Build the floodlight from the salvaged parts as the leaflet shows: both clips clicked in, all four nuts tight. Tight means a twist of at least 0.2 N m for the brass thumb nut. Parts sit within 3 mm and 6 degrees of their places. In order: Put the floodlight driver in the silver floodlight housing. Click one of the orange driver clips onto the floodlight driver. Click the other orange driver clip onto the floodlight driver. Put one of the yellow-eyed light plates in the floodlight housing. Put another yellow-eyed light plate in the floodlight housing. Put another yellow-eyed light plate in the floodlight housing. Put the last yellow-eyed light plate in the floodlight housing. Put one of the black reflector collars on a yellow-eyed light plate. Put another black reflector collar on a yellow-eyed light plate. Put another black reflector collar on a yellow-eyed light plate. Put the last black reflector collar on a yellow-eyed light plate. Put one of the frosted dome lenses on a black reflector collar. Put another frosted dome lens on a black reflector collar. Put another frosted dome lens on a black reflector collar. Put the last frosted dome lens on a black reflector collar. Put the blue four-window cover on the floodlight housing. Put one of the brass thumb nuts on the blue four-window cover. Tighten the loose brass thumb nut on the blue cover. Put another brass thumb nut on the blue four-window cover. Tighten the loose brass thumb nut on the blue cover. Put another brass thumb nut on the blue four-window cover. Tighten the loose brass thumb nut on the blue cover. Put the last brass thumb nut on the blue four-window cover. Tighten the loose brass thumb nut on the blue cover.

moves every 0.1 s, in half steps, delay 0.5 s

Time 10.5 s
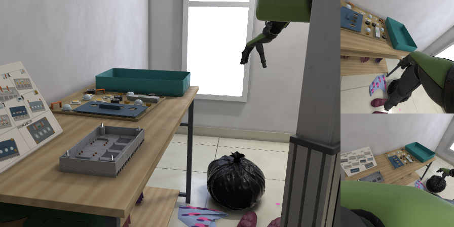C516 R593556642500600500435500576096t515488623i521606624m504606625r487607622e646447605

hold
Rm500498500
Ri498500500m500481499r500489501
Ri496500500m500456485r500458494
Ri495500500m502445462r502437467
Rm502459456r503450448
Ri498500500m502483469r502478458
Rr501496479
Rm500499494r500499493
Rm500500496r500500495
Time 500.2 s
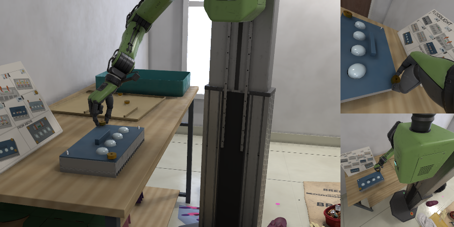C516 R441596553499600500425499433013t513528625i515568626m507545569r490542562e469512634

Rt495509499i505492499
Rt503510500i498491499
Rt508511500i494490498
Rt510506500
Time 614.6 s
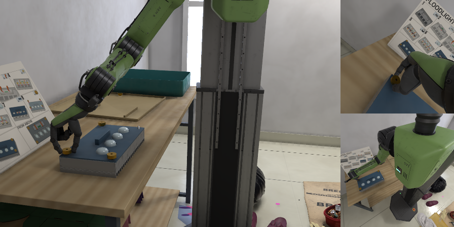C516 R427597488501600499400501503011t513528624i517565625m507545570r490541562e464536560

Rt484504500i514496500
Rt484508500i515493500
Rt491509499i508492499
Rt500509499i500491499
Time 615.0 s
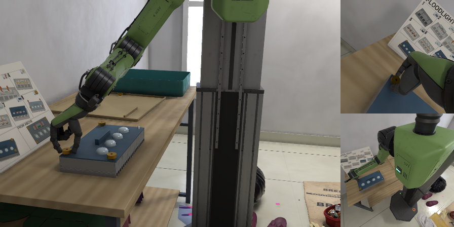C516 R427597487501600499400501503017t517525624i515569625m507545570r490541562e464535560

Rt507510499i495490498
Rt508510499i494490498
Rt508506500i495494498
Rt509505500
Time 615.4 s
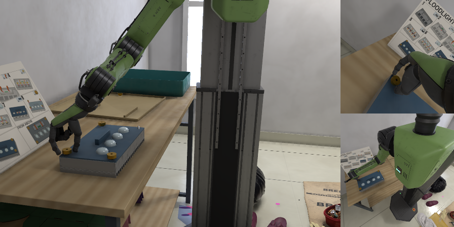C516 R427597487501600499400501503011t499529624i531564625m507545570r490541562e464536560

Rt510505499i495495497
Rt511505498i494495497
Rt512505498i493495498
Rt512507498i493494498
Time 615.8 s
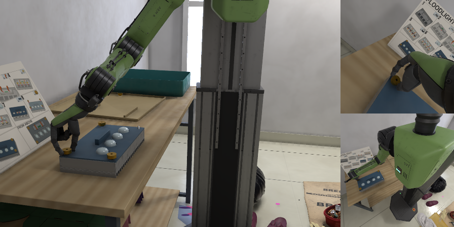C516 R427597487501600499400501503002t501535624i529559625m507545570r490541562e464536560

Rt511508498i494493498
Rt509509497i495492497
Rt508510497
Rt503498499i498503500
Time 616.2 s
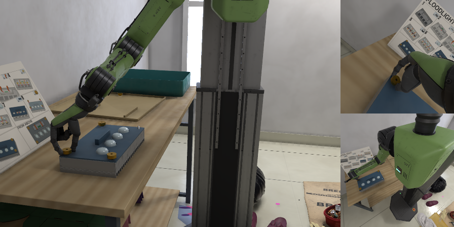C516 R427597488501600499400501503007t505531624i525562625m507545570r490541562e464536560

Rt502496499i499506500
Rt500496500i500505500
Rt494498500i506503500
Rt486502500i512498500
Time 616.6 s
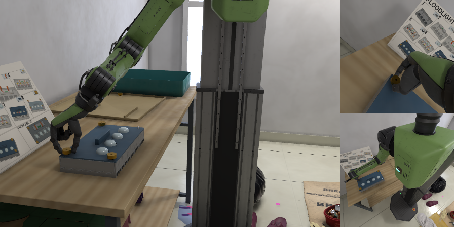C516 R427597488501600499400501503011t514528624i516565625m507545570r490541562e464536560

Rt483507500i515494500
Rt488509500i511492500
Rt497509500i504491500
Rt504510499i497490498
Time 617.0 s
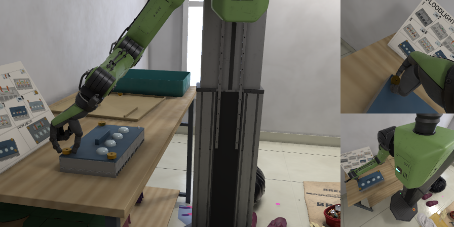C516 R427597487501600499400501503018t516524624i515570625m507545570r490541562e464535560

Rt508510499i494489497
Rt509506500i495493498
R500500500i495494498
Rt509504499i495495498
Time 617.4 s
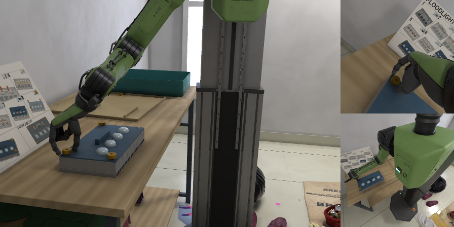C516 R427597487501600499400501503008t499531624i531563625m507545570r490541562e464536560

Rt510505498i494495497
Rt511505498i493495497
Rt512506498i493494498
Rt511508498i493493498
